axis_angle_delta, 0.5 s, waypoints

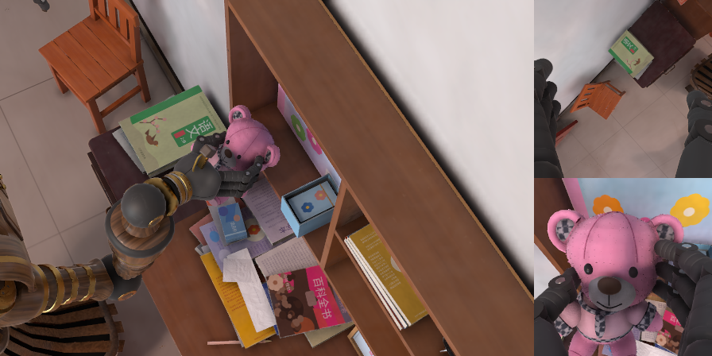R 592 -164 578, 88 26 -40, 29 -96 1, 72, tips 0 -50 145, 23 38 147, 0 40 147, -23 37 147. L 419 373 604, 42 -8 -91, -68 -69 -25, 126, tips 0 76 145, 23 -74 147, 0 -74 147, -23 -74 147. Camera 341 -761 1874, 19 37 -91, 90 -43 2

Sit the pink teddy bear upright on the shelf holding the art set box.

right position: 3.0 -0.1 -0.1; rotation: 0.10 -0.98 -0.17 5.5; gripper: 5.7; thumb: 0.0 0.5 0.0; index: 0.0 -0.2 0.0; middle: 0.0 -0.4 0.0; ring: 0.0 -0.3 0.0
left position: 0.0 0.0 0.0
